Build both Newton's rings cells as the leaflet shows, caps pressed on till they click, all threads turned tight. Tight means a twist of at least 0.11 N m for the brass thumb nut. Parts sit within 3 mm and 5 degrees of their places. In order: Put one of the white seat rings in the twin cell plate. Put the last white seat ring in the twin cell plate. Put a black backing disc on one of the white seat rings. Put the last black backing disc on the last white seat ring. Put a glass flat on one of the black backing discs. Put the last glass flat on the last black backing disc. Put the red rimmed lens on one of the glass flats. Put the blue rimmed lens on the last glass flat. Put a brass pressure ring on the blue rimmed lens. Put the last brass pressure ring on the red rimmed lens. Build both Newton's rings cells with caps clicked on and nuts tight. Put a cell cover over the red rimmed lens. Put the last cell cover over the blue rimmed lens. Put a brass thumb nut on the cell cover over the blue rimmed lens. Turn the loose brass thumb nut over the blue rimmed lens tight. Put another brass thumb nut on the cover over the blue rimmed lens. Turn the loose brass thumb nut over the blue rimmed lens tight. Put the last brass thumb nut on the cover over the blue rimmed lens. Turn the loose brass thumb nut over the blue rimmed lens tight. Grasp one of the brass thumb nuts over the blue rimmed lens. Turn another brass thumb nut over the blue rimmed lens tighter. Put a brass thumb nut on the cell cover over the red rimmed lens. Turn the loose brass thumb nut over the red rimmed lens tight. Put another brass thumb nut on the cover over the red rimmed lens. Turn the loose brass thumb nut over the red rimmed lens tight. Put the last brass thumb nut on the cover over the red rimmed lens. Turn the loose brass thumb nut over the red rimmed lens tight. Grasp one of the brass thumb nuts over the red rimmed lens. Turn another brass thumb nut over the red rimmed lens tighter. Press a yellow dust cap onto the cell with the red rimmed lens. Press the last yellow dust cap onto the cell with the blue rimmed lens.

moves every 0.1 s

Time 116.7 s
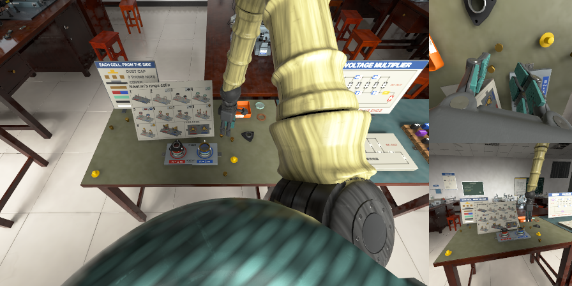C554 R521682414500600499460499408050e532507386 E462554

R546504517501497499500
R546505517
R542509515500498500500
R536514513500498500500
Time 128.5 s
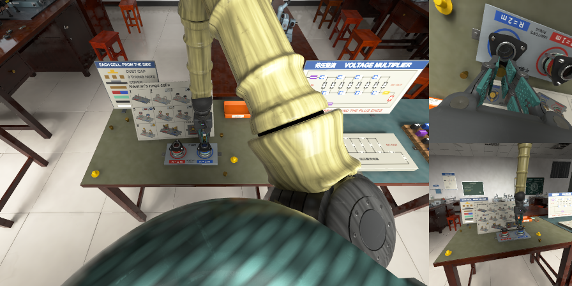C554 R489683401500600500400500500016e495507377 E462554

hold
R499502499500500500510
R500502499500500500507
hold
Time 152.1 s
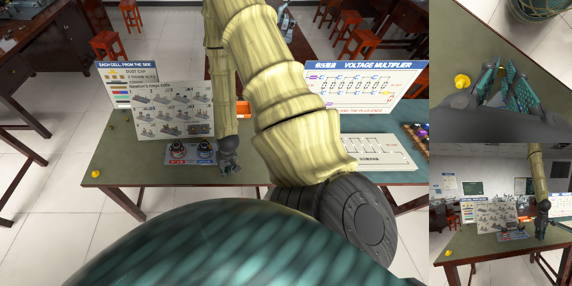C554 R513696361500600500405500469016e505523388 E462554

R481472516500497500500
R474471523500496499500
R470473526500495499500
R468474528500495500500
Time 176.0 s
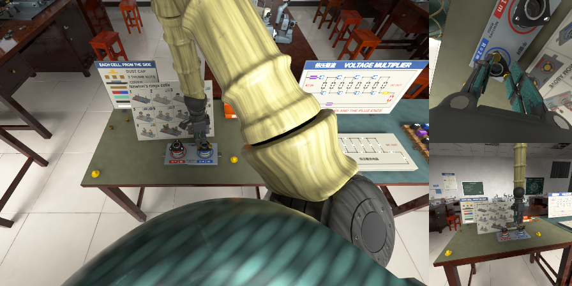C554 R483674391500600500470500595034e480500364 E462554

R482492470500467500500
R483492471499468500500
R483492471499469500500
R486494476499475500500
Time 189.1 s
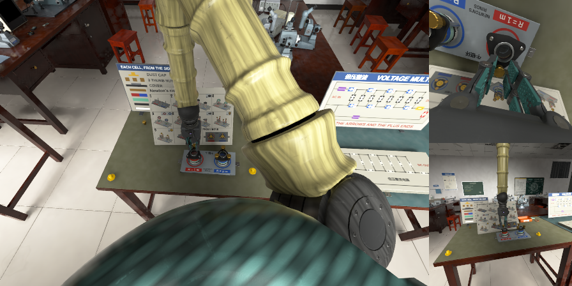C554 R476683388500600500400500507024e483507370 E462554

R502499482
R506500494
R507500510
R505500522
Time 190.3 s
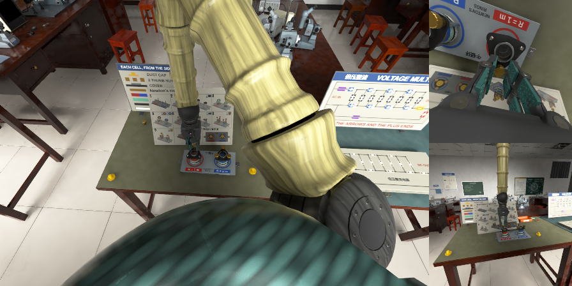C554 R476683388500600500400500507024e483507370 E462554

R501499482
R506499495
R507500510
R505500522
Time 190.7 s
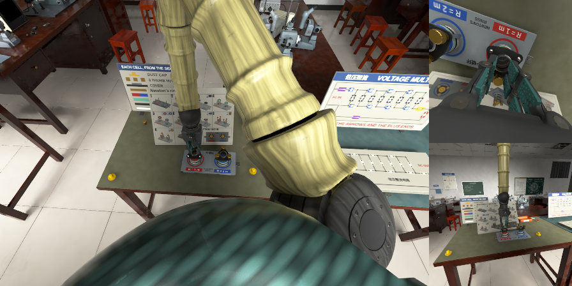C554 R478683385499600500400499507024e485506371 E462554

R505500528
R504500528
R499500519
R494500505
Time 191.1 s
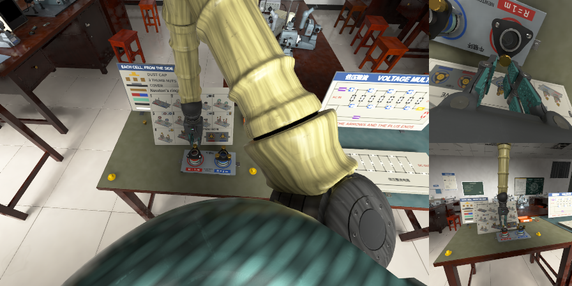C554 R478683395499600500400499507023e487508373 E462554

R493500489
R495499477
R495499471
R497499473
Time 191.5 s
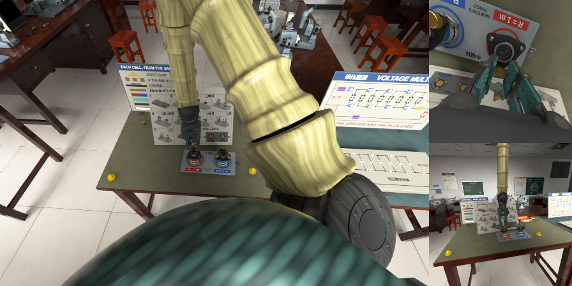C554 R476683388500600500400500507024e483507370 E462554

R502499482
R506499494
R504500510
R500500521
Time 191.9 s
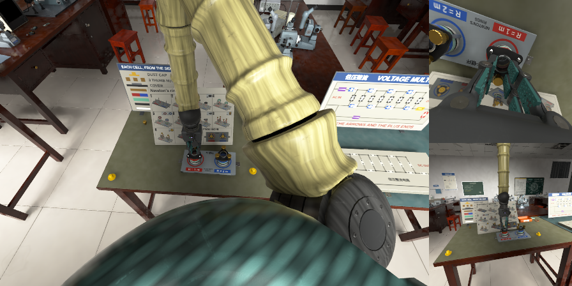C554 R478683385499600500400499507023e484506371 E462554

R499500517
hold
hold
hold
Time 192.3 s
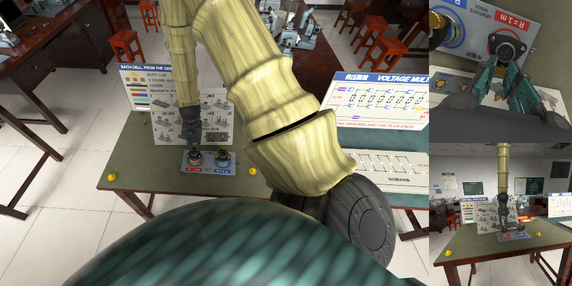C554 R477683389499600500400499507023e485507371 E462554

R502500490
R503500481
R498499485
R494499495
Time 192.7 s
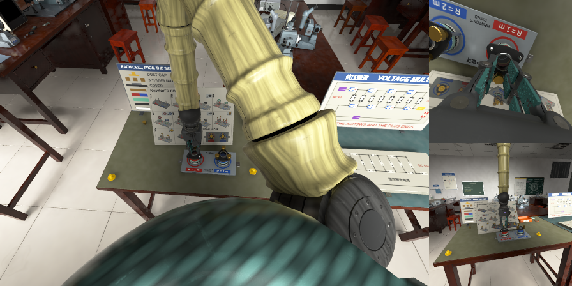C554 R478683384499600500400499507024e484506370 E462554

R497500509
R502500518
R503500514
hold
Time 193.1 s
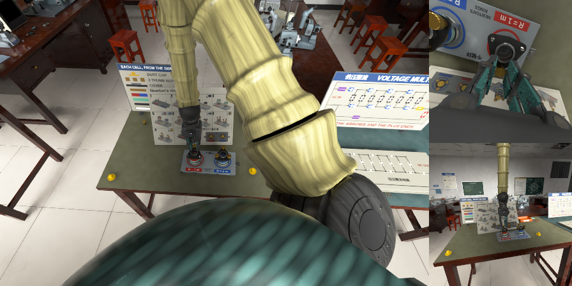C554 R477683389499600500400499507023e485507371 E462554

hold
hold
hold
R500501501
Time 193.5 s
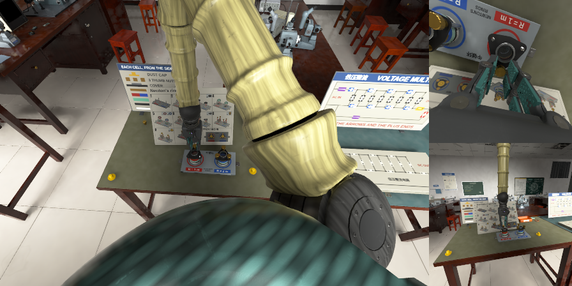C554 R477683389500600500400500507023e485507371 E462554

R500500500500500500507
hold
hold
R500500500
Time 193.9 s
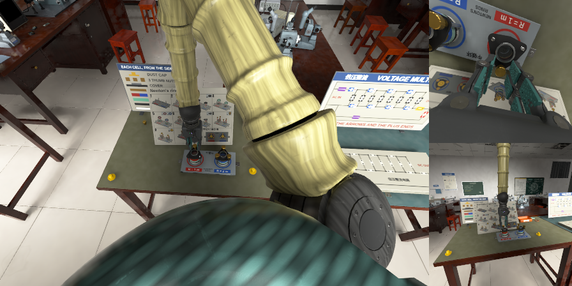C554 R477683389500600500400499507030e485507371 E462554

R500496500
R500488500
R493479501500501500500
R481472503500503500500
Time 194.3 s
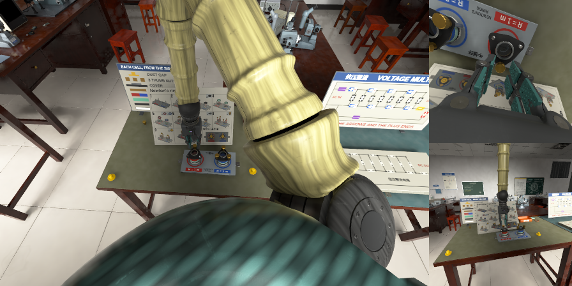C554 R476678389499600500400499507030e485502368 E462554

R469471505500504499506
R459473508500505499500
R454476509500505500500
R454477509500506500500
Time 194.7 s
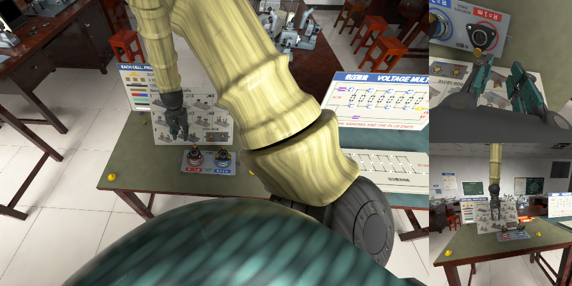C554 R460666393500600500401500514036e474495355 E462554

R455478510500506500500
R454479512500506500500
R453482515500506500500
R454487519500506501500
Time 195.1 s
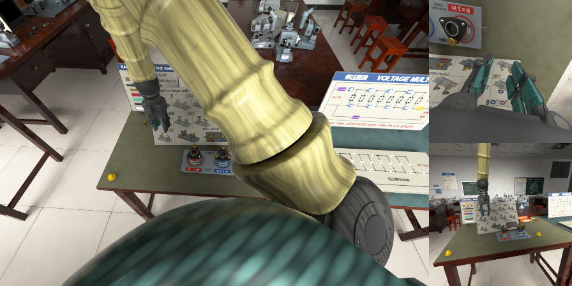C554 R442658397500600500403500523036e461495343 E462554

R455492523500506501500
R456495527500506500500
R458500530501506500500
R460504533501506501500e487529511
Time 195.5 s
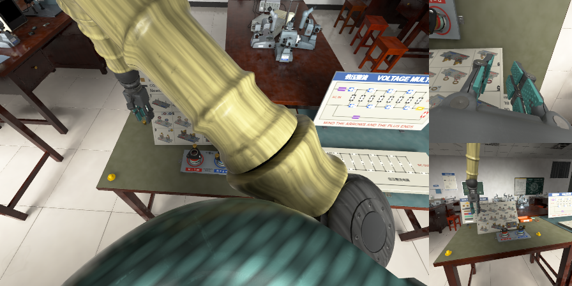C554 R420654410500600500406501533036e452504340 E462554

R463509535500506501500e494532520
R467513538501506501500e493537520
R470518538501506501500e492543520
R473524537501506500500
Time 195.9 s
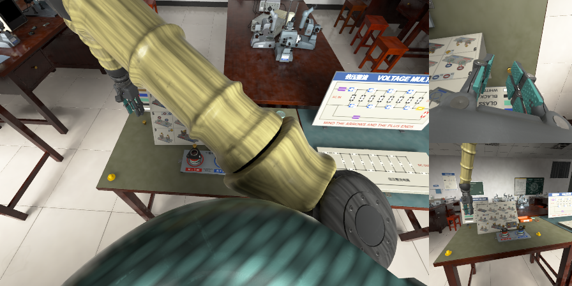C554 R404659426500600499409500541036e448521348 E462554

R481531535501507500500
R490539531501507501500
R498544527501506501500
R503545522501505501500
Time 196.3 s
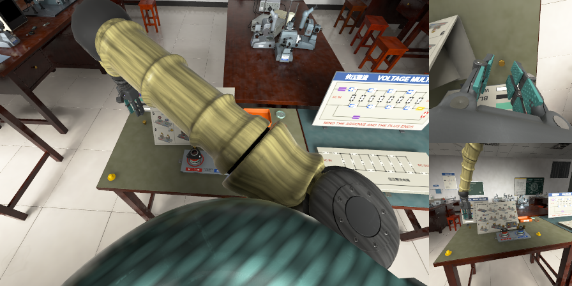C554 R399675439501600499414501550036e447545357 E462554

R504539516501503501500
R503528508501502501500
R502516503
R502506501
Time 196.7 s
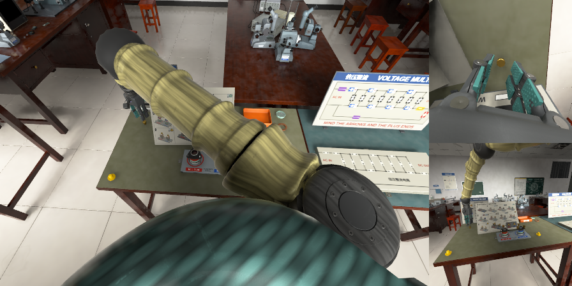C554 R400688444500600499415501553036e448557362 E462554

hold
hold
hold
R500505500
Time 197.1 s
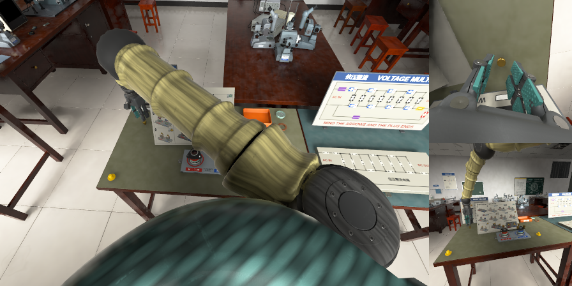C554 R400688444500600500415500553036e448557362 E462554

R499511499
R499519499
R499523500
R500521499
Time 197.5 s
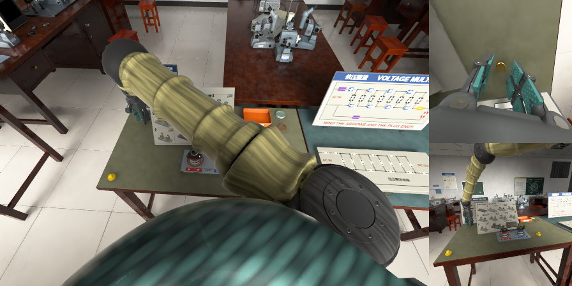C554 R399695444500600500415500553036e449565363 E462554

R500513500
R500506499
hold
hold
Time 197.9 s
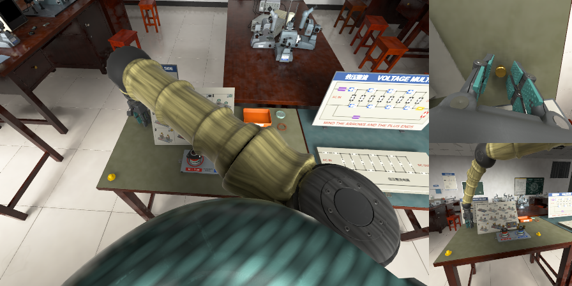C554 R399700444500600500415500553036e449568363 E462554

R500499500500500500464
hold
hold
hold
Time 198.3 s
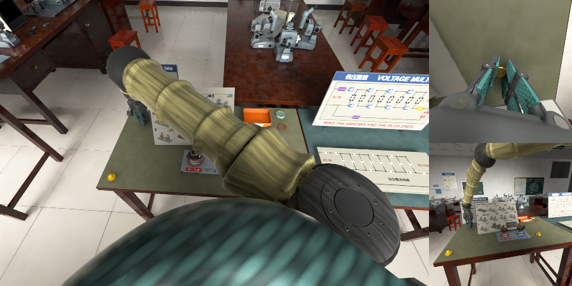C554 R399700444500600500415500553016e449568363 E462554

hold
hold
R500491500
R500480500
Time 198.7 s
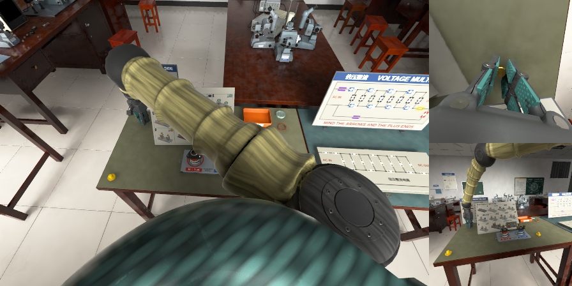C554 R400697444500600500415500553016e449567363 E462554

R499465498
R499455494500500500500
R497450486
R496453476
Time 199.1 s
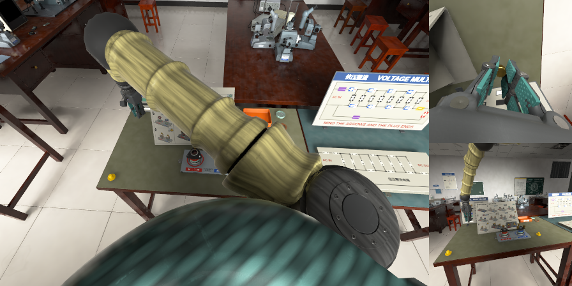C554 R399678440499600501415499553016e447549359 E462554

R496457467
R500463462
R512474458e502452479
R525486457e509454486
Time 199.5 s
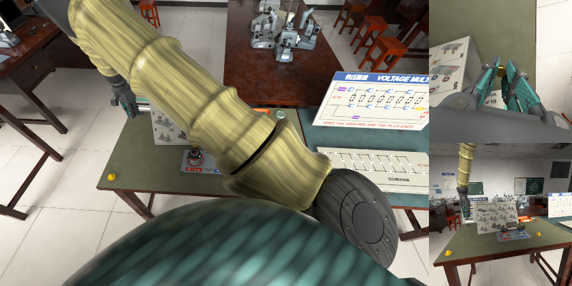C554 R402664423499600501415499553016e446526349 E462554

R536499461
R542508466
R545512469
R546510471
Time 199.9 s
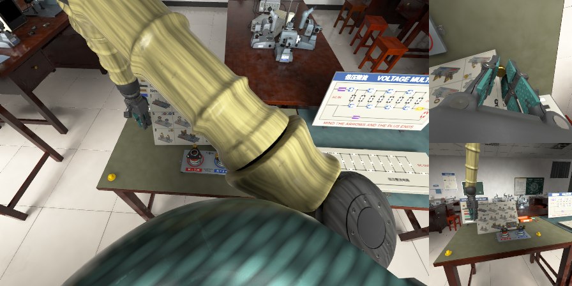C554 R417667410499600501415499553016e451513346 E462554

R547504472
R548499473
R548495475
R549491475
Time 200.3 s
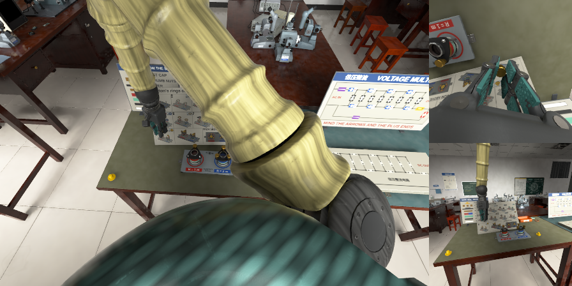C554 R441667397499600501415499553016e460502349 E462554

R548487477
R548485477
R547484478
R547483479
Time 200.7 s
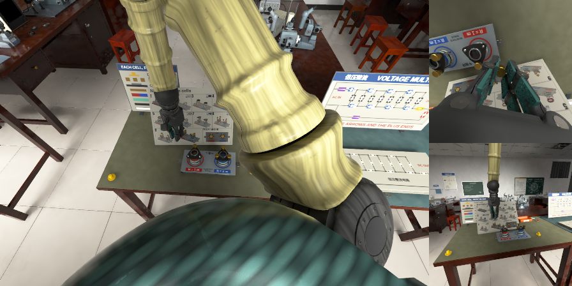C554 R462661387499600501415499553016e474491351 E462554

R547484478
R547489478
R541507482
R531527486
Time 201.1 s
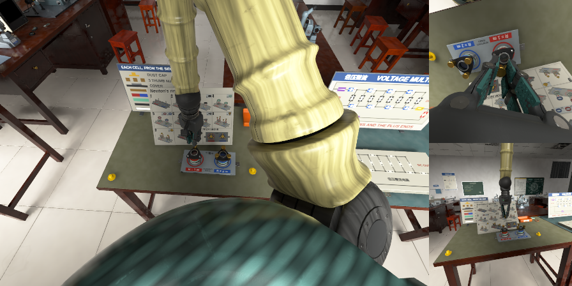C553 R481661378499600500415499553016e488484355 E462554

R516542493
R504546498
R500537499
R500523499
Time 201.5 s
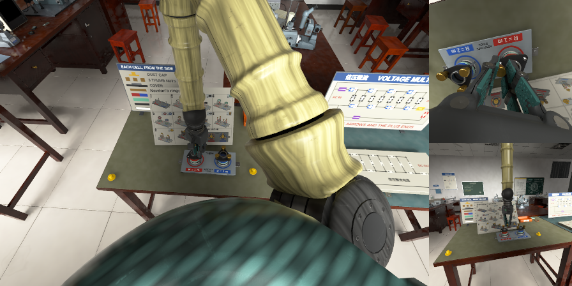C554 R484678376500600500415500553016e488499367 E462554

R500510499
hold
hold
hold
